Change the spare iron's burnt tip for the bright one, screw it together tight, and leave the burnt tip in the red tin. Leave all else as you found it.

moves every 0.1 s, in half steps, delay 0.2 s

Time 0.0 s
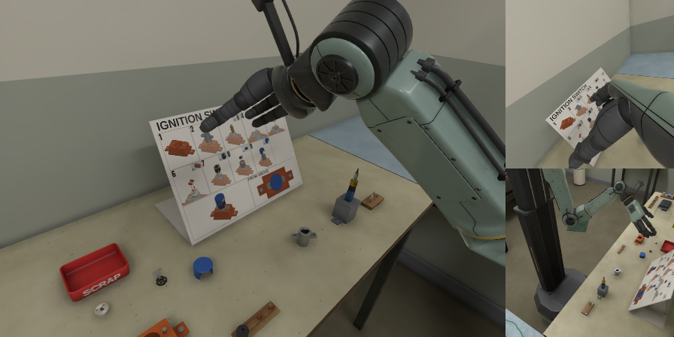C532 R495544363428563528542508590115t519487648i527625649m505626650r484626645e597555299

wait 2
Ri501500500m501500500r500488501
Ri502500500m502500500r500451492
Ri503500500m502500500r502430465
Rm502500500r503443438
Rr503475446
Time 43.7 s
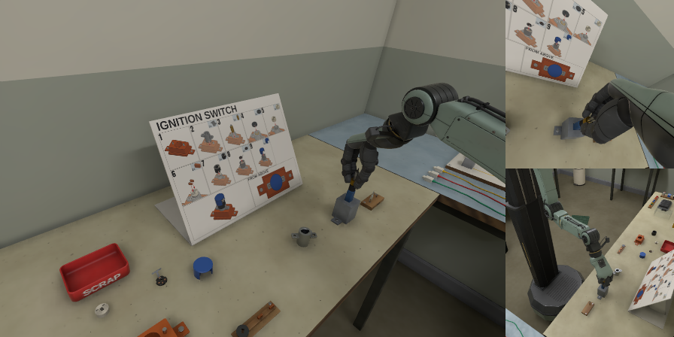C532 R575596399502600494470507595009t521541648i530570650m508570650r486551568e621541296

R500500500498442501500
R500500500498442501500
R500500500498440501500
R501500502499436502500
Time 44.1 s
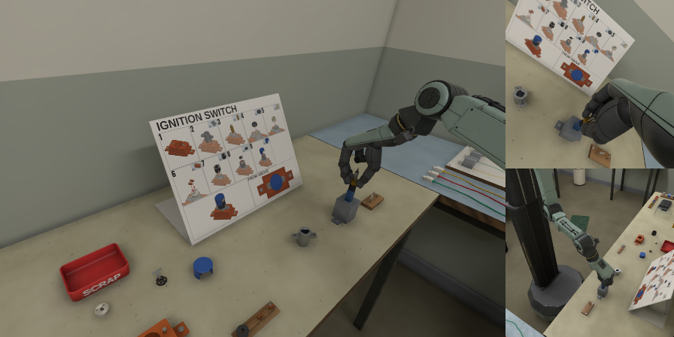C532 R575596399505600496433506574009t520541648i530570650m508570650r486551568e621540300

R501500502499432502500
R502500501498428501500
R501500502498422499500
R500500500498420499500
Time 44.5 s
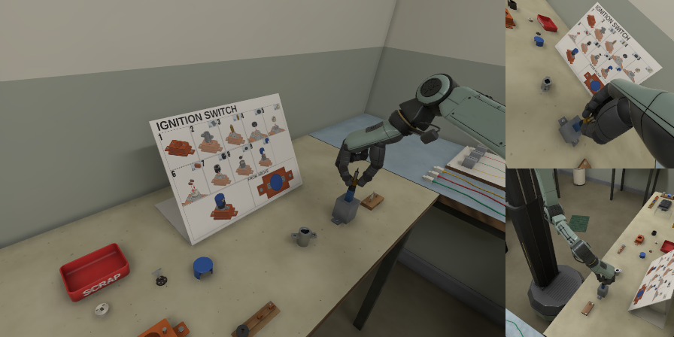C532 R575596399505600499406506533009t520541648i530570650m508570650r486551568e621538311

R500500500498416501500
R501500502498414501500
R501500502498414499500
R500500500498414499500
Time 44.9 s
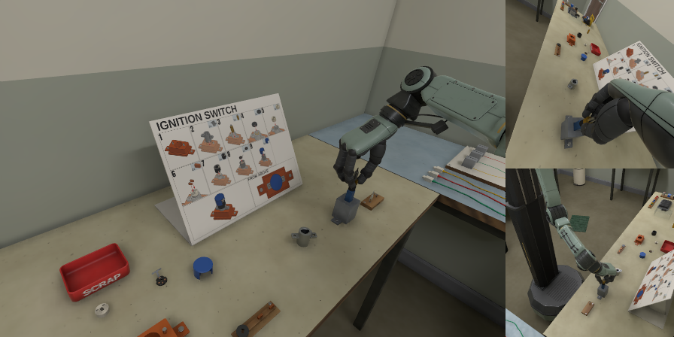C532 R575596399505600503404506473009t520541648i530570650m508570650r486551568e618530327

R498498501498416499500t498510497m500494497
R498498501499416498500
R500498500499416498500
R500498500499414498500
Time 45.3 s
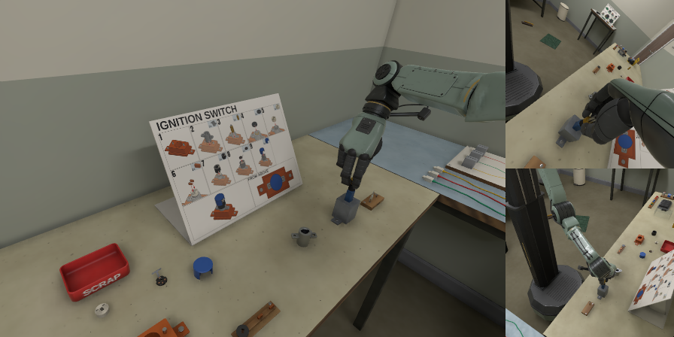C532 R575596399502600505440505420009t520541648i530570650m508570650r486551568e610517344

R498498501499412498500
R498498501499426496500
R498498501499462496500
R500498500501490498500
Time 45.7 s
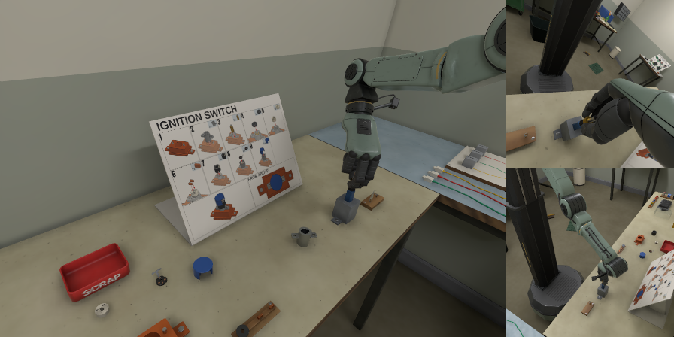C532 R575596400498600506502506400009t519541648i530570650m508570650r486551568e599503354

hold
hold
R500500500499500498500t498508498
Rt498506498i500497499m500495498
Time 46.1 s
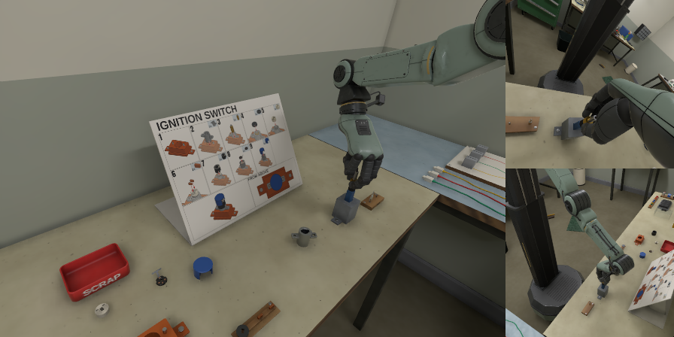C532 R575596400498600506519506402010t519541648i530570650m508570650r486551568e595501354

hold
hold
R500500500500502500500t499504499i500499499m500497499
R500500500500504500500t500501500i499500500m500499500
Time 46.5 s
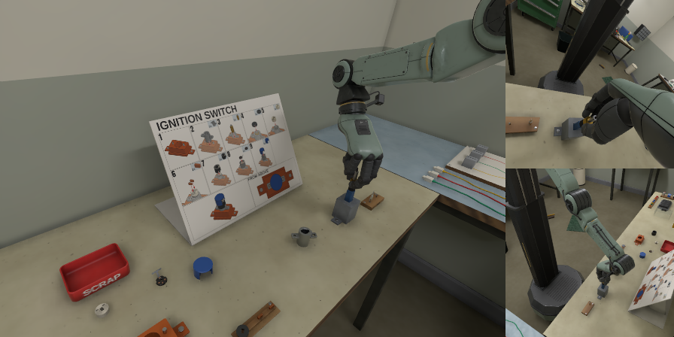C532 R575596399499600505519505402010t519541648i531570650m508570650r486551568e595499355

R500500500500506500500t500499500m500501500
R500500500500514500500i500501500
R500500500500542500500t500499500m500501500
R500500500500572500500t500499500i500501500m500501500
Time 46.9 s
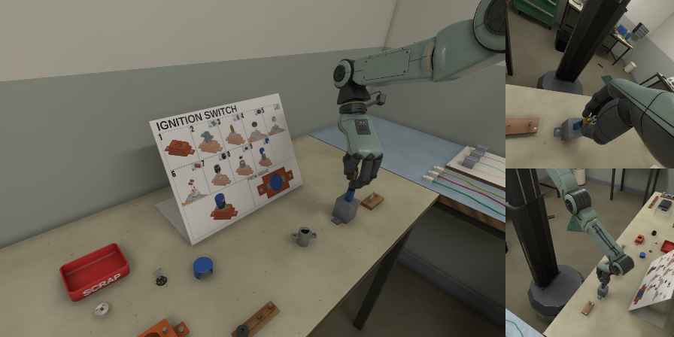C532 R575596399499600505516505401012t519540648i530571650m508571650r486551568e595499356

R502500499500584500500t500497500i500504500m500503500
R502500499499586502500t500498500m500504499
R502500499499588502500m500502500
R502500499500586500500m500502500r500499503
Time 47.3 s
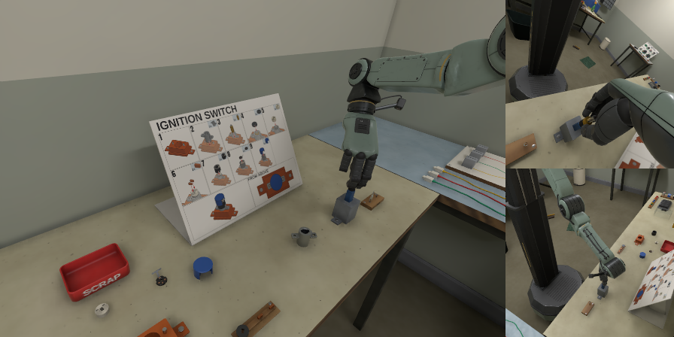C532 R575596400502600505471506405016t518538648i530573650m508573650r486551568e603508351

R501502498501586502500t501499500i500501500r500499506
R499502498501586502500r500499506
R499500498499588502500r500499507
R499500498501586502500r500499506
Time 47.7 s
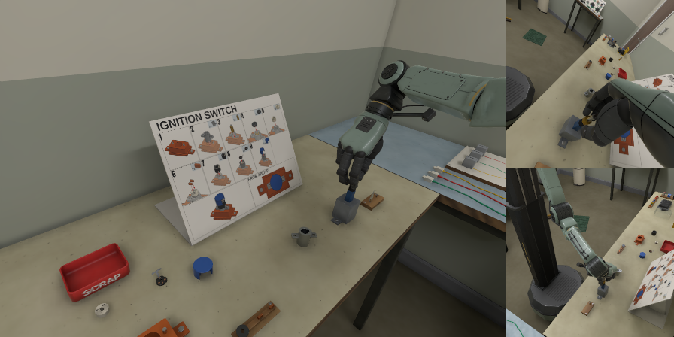C532 R575596400505600503418505443020t519537648i531576650m508576650r487550571e614523337

R501502498501582502500r500499504
R501500498502580501500r500499502
R499500498502576499500
R498500499502570499500r500500501
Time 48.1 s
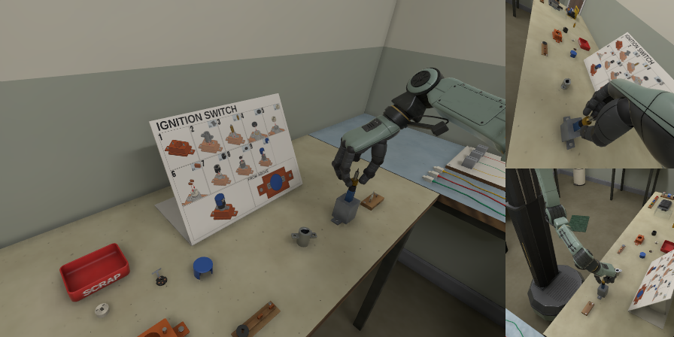C532 R575596399504600499400504504021t519536648i531576650m508577650r487549579e620534320

R499502498502568501500
R499502498502564501500
R499500498502558499500
R500500500502556499500
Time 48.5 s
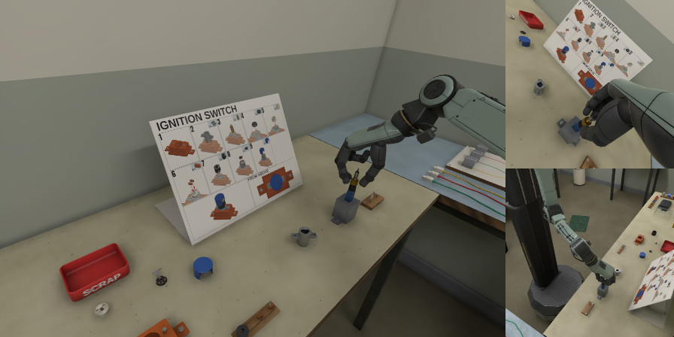C532 R575596399503600497418504557021t519536648i531576650m508577650r487549580e622540304

R500502500502556499500
R498500499502556499500
R498500499501554498500
R500500500501554498500
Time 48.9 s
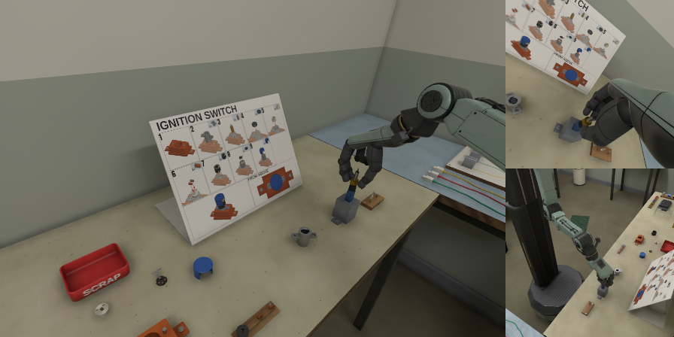C532 R575596399501600496450503587021t519536648i531576650m508577650r487549580e622541296

R500500500502554499500
R498500501502556499500
R498500501499556498500
R498500501499556498500
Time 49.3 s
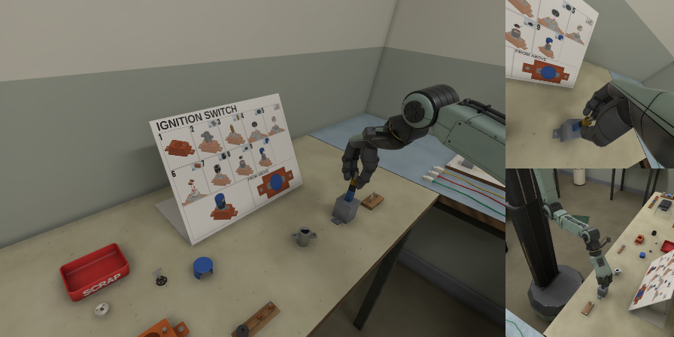C532 R575596399499600497490503599021t519536648i531576650m508577650r487549580e621542294

R498500499499562498500
R498500501499568498500
R498500501499570498500
R498500501499574498500
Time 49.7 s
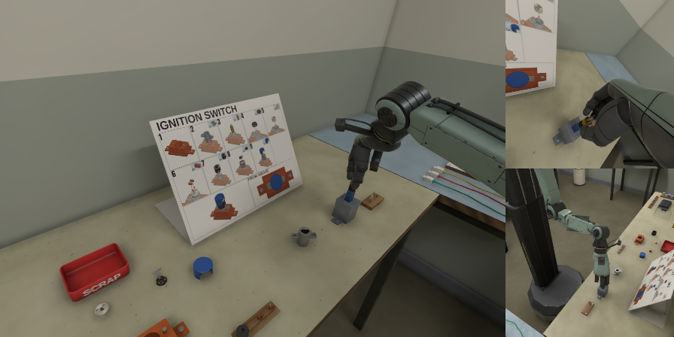C532 R574596399498600498535503594021t519536648i531576650m508577650r487549580e616540298

R498500501499578498500
R498500501497582497500
R498500501497584497500
R499498502498582499500
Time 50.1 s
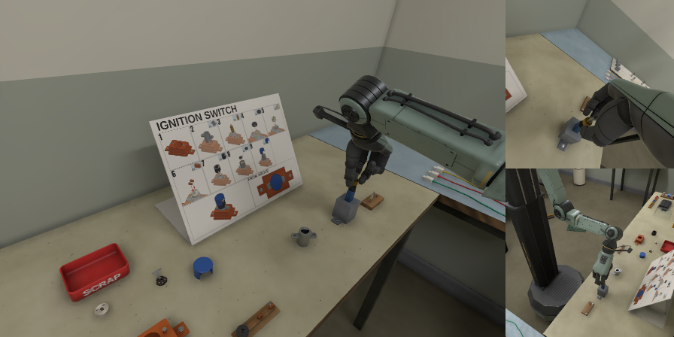C532 R574596399498600500580502560021t519536648i531576650m508577650r487549580e605536308

R501498502498580499500
R500498500498576499500
R500498500498572499500
R500498500496558499500
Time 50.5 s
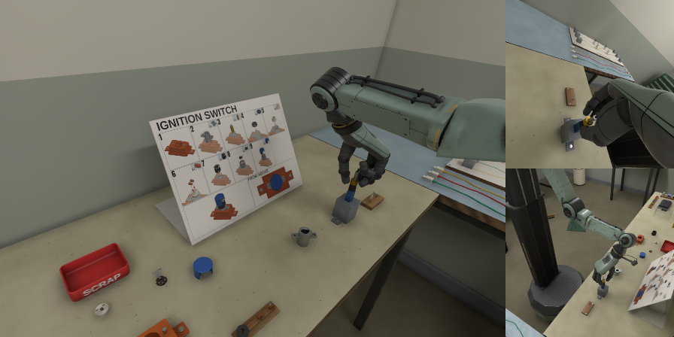C532 R574596399499600501600501502021t519536648i531576650m508577650r487549580e594525325

R501498502496544501500
R501498502496536501500
R500498500498534501500
R500498500498536501500
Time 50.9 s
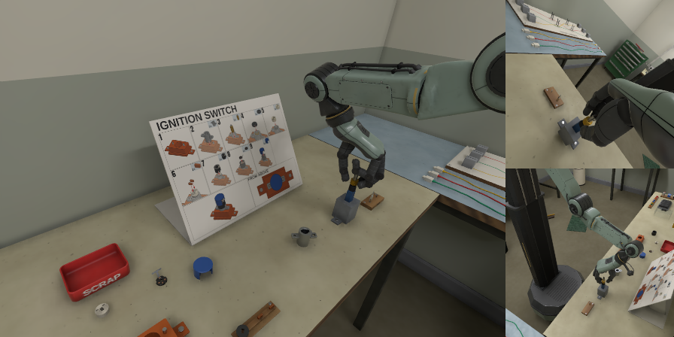C532 R574596400500600501591500458021t519536648i531576650m508577650r487549580e589513339

R502500499498534501500
R501498502500520500500
hold
hold
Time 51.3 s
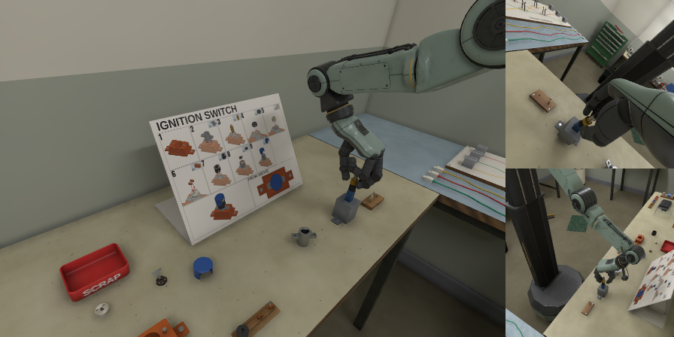C532 R574596400500600500576500435021t519536648i531576650m508577650r487549580e586501349

R499498498499500502500
hold
R500502500500500500500t500502500i500498500m500497500
R500500500t500503500i500496500m500495500
